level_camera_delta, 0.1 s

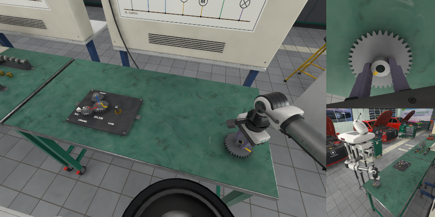R 307 556 293, 0 100 -1, -27 0 96, 30. Base. Head 13 50. Camera 600, 0 77 64, 100 0 0

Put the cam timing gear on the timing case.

R485449505500514500471 B500500500
